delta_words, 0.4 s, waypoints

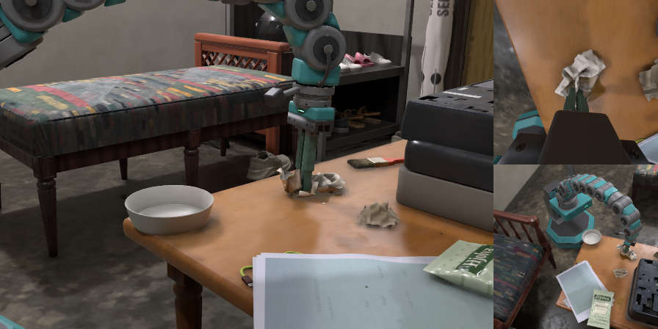R 100 338 952, -8 100 -5, 49 0 -87, 3. Camera 355, 0 31 95, 100 -1 0

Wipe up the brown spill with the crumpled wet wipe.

R right 6 near 23 tipnear 2 tipleft 4 open 2
